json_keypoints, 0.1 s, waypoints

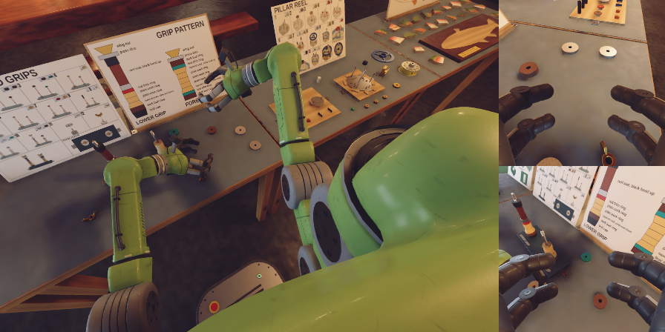R 615 -193 1027, 56 66 -50, 76 -65 0, 51, tips 18 -33 133, 18 34 133, -18 34 133, -18 -34 133. L 530 -114 872, 21 -84 -51, -97 -24 0, 57, tips 18 36 137, 18 -36 137, -18 -37 138, -18 37 138. Base. Camera 93 -36 1450, 46 -27 -85, -51 -86 0
{"right": {"points": [547.2, -272.4, 1086.9, 587.5, -169.9, 1027.3, 641.9, -216.0, 1027.7], "thumb": [18.4, -33.5, 133.0], "index": [18.4, 33.8, 133.1], "middle": [-18.4, 34.2, 133.0], "ring": [-18.4, -34.0, 133.4]}, "left": {"points": [505.0, -14.0, 932.9, 492.6, -123.5, 871.9, 567.1, -104.9, 871.7], "thumb": [18.4, 36.3, 136.8], "index": [18.4, -36.5, 136.9], "middle": [-18.4, -37.3, 137.6], "ring": [-18.4, 37.2, 137.6]}, "base": [0.0, 0.0, 0.000]}

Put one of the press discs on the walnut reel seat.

{"right": {"points": [544.6, -306.2, 1094.2, 585.0, -203.9, 1034.6, 639.2, -249.7, 1034.8], "thumb": [18.4, -33.0, 133.0], "index": [18.4, 34.0, 133.2], "middle": [-18.4, 34.3, 133.1], "ring": [-18.4, -34.7, 133.4]}, "left": {"points": [498.9, -66.6, 926.3, 485.3, -176.2, 865.6, 559.9, -158.6, 865.5], "thumb": [18.4, 36.4, 137.2], "index": [18.4, -36.4, 137.2], "middle": [-18.4, -38.0, 137.5], "ring": [-18.4, 37.6, 137.6]}, "base": [0.5, 0.0, 0.000]}
